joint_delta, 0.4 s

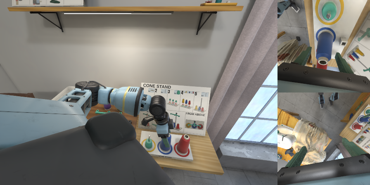R joints 127 33 -74 96 -65 115 -108, 402 -159 498, 0 0 -100, 0 100 0, 110. L joints 69 63 -72 114 73 -65 -4, 436 268 109, 19 -28 -94, 80 61 -1, 74. Torso joints 494. Base. Head 53 34. Camera 99 70 636, 50 66 -56, 80 -61 0

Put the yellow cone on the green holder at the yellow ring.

R500500500501501500501500 L516523517526526477500500 B500500500
